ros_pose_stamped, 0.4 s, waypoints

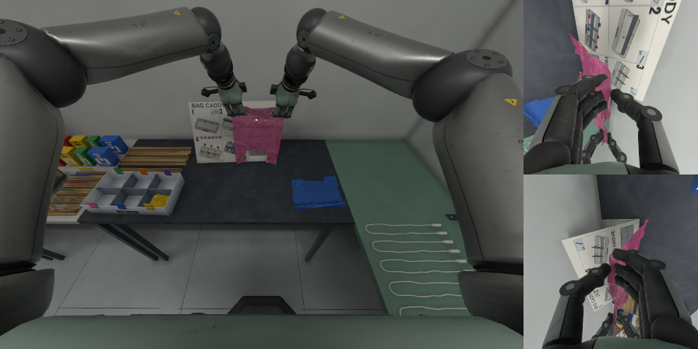R 772 -70 1080, 49 14 -86, -87 0 -50, 0, tips 0 -8 144, 23 11 147, 0 8 146, -23 10 146. L 772 87 1087, 49 -14 -86, 87 0 50, 0, tips 0 9 145, 23 -13 147, 0 -8 146, -23 -10 147. Base. Head 0 49. Camera 135 0 1431, 66 0 -76, 0 -100 0
right_pose: {position: {x: 0.7724, y: -0.0695, z: 1.0795}, orientation: {x: -0.694, y: 0.669, z: -0.135, w: 0.228}}
right_gripper: {position: 0.0000}
right_thumb: {thumb_x: 0.0000, thumb_y: -0.0084, thumb_z: 0.1445}
right_index: {index_x: 0.0230, index_y: 0.0114, index_z: 0.1468}
right_middle: {middle_x: 0.0000, middle_y: 0.0084, middle_z: 0.1462}
right_ring: {ring_x: -0.0230, ring_y: 0.0097, ring_z: 0.1465}
left_pose: {position: {x: 0.7719, y: 0.0871, z: 1.0869}, orientation: {x: 0.695, y: 0.668, z: 0.134, w: 0.230}}
left_gripper: {position: 0.0000}
left_thumb: {thumb_x: 0.0000, thumb_y: 0.0087, thumb_z: 0.1446}
left_index: {index_x: 0.0230, index_y: -0.0129, index_z: 0.1472}
left_middle: {middle_x: 0.0000, middle_y: -0.0081, middle_z: 0.1461}
left_ring: {ring_x: -0.0230, ring_y: -0.0098, ring_z: 0.1466}
base: {forward: 0.0000, left: 0.0000, turn_left: 0.000}
head: {pan: 0.000, tilt: 0.852}

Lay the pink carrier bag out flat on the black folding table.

right_pose: {position: {x: 0.7660, y: -0.0694, z: 1.0716}, orientation: {x: -0.694, y: 0.669, z: -0.135, w: 0.228}}
right_thumb: {thumb_x: 0.0000, thumb_y: -0.0070, thumb_z: 0.1441}
right_index: {index_x: 0.0230, index_y: 0.0109, index_z: 0.1461}
right_middle: {middle_x: 0.0000, middle_y: 0.0058, middle_z: 0.1452}
right_ring: {ring_x: -0.0230, ring_y: 0.0099, ring_z: 0.1464}
left_pose: {position: {x: 0.7654, y: 0.0871, z: 1.0781}, orientation: {x: 0.695, y: 0.668, z: 0.134, w: 0.230}}
left_thumb: {thumb_x: 0.0000, thumb_y: 0.0077, thumb_z: 0.1442}
left_index: {index_x: 0.0230, index_y: -0.0120, index_z: 0.1468}
left_middle: {middle_x: 0.0000, middle_y: -0.0069, middle_z: 0.1455}
left_ring: {ring_x: -0.0230, ring_y: -0.0095, ring_z: 0.1464}
base: {forward: 0.0001, left: -0.0001, turn_left: 0.000}
